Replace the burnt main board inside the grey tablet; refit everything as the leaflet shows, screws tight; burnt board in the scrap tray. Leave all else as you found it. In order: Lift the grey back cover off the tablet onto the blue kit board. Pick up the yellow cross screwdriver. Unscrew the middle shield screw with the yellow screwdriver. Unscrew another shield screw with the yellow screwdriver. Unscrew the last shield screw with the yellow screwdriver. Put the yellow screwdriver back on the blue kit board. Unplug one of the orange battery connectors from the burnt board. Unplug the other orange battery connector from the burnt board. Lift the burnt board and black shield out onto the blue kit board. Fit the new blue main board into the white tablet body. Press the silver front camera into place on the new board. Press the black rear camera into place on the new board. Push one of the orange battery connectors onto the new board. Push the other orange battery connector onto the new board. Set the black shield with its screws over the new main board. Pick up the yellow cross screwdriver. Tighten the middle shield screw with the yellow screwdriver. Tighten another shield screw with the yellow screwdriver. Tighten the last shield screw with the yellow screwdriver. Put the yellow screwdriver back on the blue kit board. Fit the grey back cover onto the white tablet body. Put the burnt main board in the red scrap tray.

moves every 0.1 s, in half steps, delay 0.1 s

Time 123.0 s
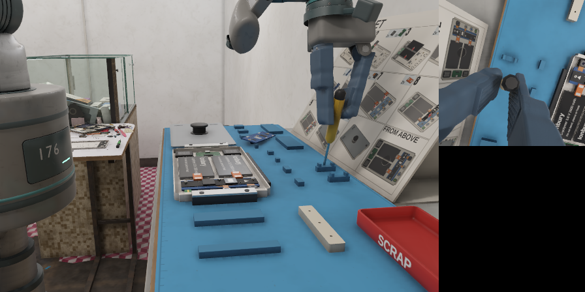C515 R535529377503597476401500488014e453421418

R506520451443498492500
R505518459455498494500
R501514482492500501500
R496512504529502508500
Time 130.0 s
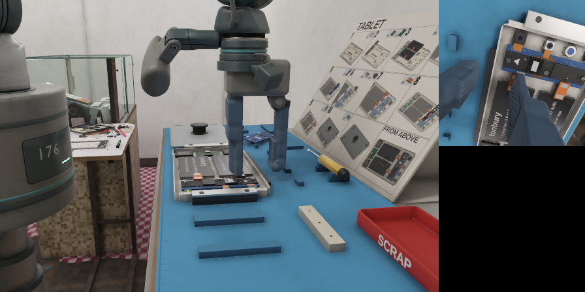C515 R503545375500600500401500490040e442414406

R491500513500484500500
R491500513500486500500
R491500513500490500500
hold
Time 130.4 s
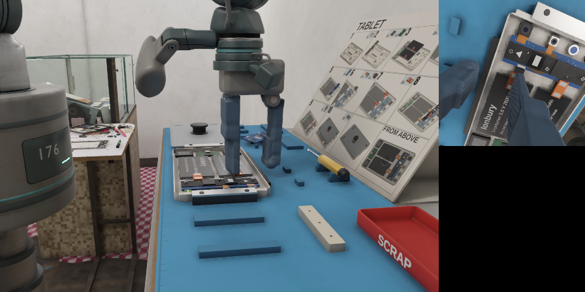C515 R502545377500600500402500479040e442413407

hold
R498496502
R498490502
hold
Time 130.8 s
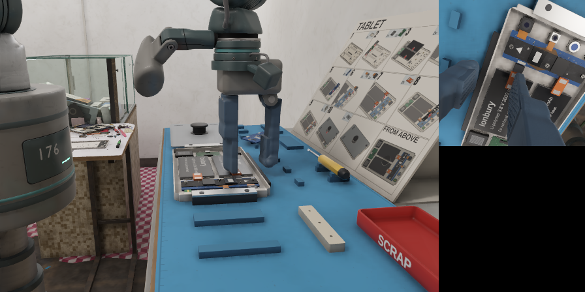C515 R501545377500600500403500478040e441412408

hold
hold
R480492496500504498500
R459488489500510498500
